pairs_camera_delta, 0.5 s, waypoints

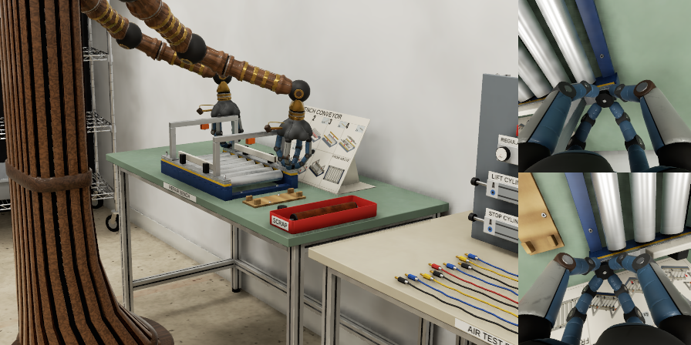R 122 -33 2909, -8 93 37, 42 -30 86, 26, tips 0 -23 178, 24 0 178, 0 22 178, -21 3 177. L -131 -125 3273, 8 99 12, -87 1 50, 31, tips 0 25 179, 25 -2 179, -4 -26 179, -26 1 179. Base. Camera 1568, 0 -97 -24

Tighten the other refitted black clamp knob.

R: position x=+0 y=+0 z=-1 rotation rx=-0.6 ry=+0.3 rz=+0.0 grip=-15 thumb thumb_x=+0 thumb_y=+25 thumb_z=-15 index index_x=-35 index_y=+4 index_z=-24 middle middle_x=-2 middle_y=-33 middle_z=-22 ring ring_x=+31 ring_y=-13 ring_z=-21 | L: position x=+0 y=+1 z=+1 rotation rx=-0.7 ry=-4.8 rz=-0.8 grip=+26 thumb thumb_x=+0 thumb_y=+13 thumb_z=+0 index index_x=+13 index_y=+1 index_z=+0 middle middle_x=+3 middle_y=-12 middle_z=-1 ring ring_x=-12 ring_y=-1 ring_z=-1 | base forward=+0 left=+0 turn_left=+0.0
